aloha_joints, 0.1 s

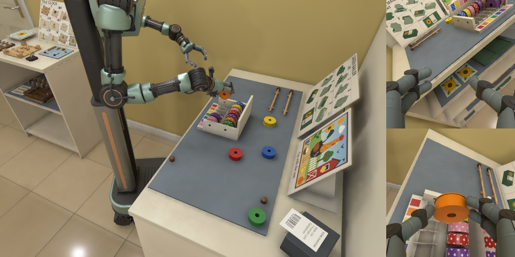R joints -16 10 117 45 -62 10, 458 -141 152, 55 56 -62, 83 -35 43, 47, tips 0 -32 145, 12 30 146, -12 34 147. L joints -33 39 108 101 -36 -21, 386 239 121, 57 -67 -47, -81 -40 -43, 56, tips 0 37 146, 12 -36 147, -12 -36 147. Torso joints 907. Base. Camera 246 -1112 782, 6 75 -66, 100 -8 0
[-0.572, 0.688, 1.893, 1.760, -0.623, -0.361, 0.44, 0.000, 0.037, 0.146, 0.012, -0.036, 0.147, -0.012, -0.036, 0.147, -0.273, 0.175, 2.045, 0.792, -1.086, 0.180, 0.37, 0.000, -0.032, 0.145, 0.012, 0.030, 0.146, -0.012, 0.034, 0.147, 0.907, 0.000, 0.000, 0.000]

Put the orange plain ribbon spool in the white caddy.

[-0.571, 0.687, 1.893, 1.759, -0.624, -0.360, 0.44, 0.000, 0.037, 0.146, 0.012, -0.036, 0.147, -0.012, -0.036, 0.147, -0.318, 0.155, 1.942, 0.984, -0.931, 0.039, 0.25, 0.000, -0.021, 0.143, 0.012, 0.025, 0.145, -0.012, 0.022, 0.145, 0.907, 0.000, 0.000, 0.000]
